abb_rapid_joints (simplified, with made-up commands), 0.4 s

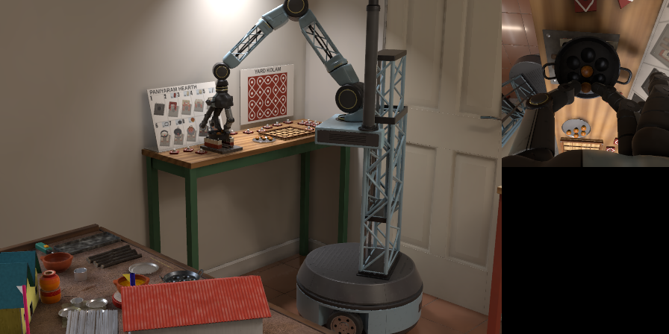R joints 9 32 28 108 -19 47 53, 663 143 99, -3 1 -100, 91 -41 -3, 17, tips 0 -20 176, 30 114 165, 0 20 178, -30 114 166. Torso joints 474. Base. Camera -699 3164 770, 36 -90 -25, -93 -37 0
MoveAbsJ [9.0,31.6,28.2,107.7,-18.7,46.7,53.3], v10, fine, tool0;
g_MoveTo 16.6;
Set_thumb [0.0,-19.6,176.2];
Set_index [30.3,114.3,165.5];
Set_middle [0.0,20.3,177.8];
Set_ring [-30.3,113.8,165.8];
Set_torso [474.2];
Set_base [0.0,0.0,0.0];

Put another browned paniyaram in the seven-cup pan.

g_MoveTo 17.7;
Set_thumb [0.0,-20.6,176.2];
Set_index [30.3,114.5,165.4];
Set_middle [0.0,21.4,177.8];
Set_ring [-30.3,113.7,165.8];
